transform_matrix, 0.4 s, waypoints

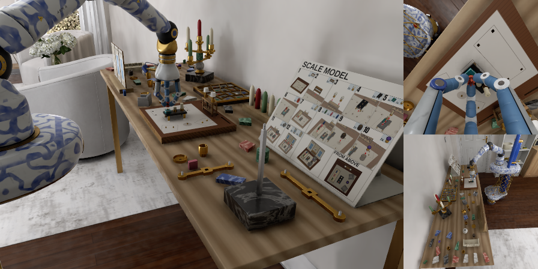R 550 324 851, -2 4 -100, 96 27 -1, 11, tips 0 -13 146, 12 7 146, -11 7 146. Base. Camera 212 -793 1231, 36 84 -40, 92 -39 0
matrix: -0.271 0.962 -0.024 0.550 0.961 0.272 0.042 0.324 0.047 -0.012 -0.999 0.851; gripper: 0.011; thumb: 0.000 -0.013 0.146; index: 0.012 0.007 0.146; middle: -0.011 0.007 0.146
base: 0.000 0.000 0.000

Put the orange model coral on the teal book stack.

matrix: -0.271 0.962 -0.025 0.550 0.961 0.272 0.042 0.323 0.047 -0.013 -0.999 0.841; gripper: 0.000; thumb: 0.000 -0.010 0.145; index: 0.009 0.005 0.145; middle: -0.007 0.004 0.145
